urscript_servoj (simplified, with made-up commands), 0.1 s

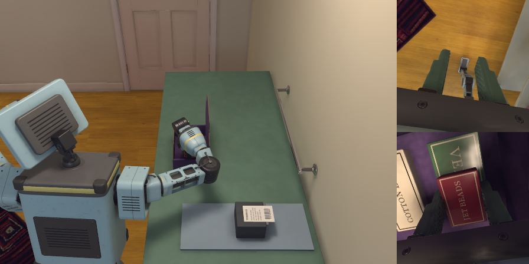R joints 86 62 -70 98 72 -102 118, 473 -426 44, 2 -20 -98, -100 -8 0, 45. L joints 127 53 -106 103 99 -85 50, 485 294 144, 13 -1 -99, 3 -100 1, 34. Torso joints 496. Base. Camera -1002 -576 1435, 77 6 -64, 7 -100 -1
right: servoj([1.5057, 1.0790, -1.2273, 1.7107, 1.2640, -1.7732, 2.0657])
right: rq_move(151)
left: servoj([2.2111, 0.9316, -1.8565, 1.7914, 1.7334, -1.4789, 0.8641])
left: rq_move(176)
set_torso([0.496])
set_base([0.000, 0.000, 0.0000])

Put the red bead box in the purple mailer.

right: servoj([1.5011, 1.0781, -1.2284, 1.7094, 1.2612, -1.7685, 2.0661])
right: rq_move(159)
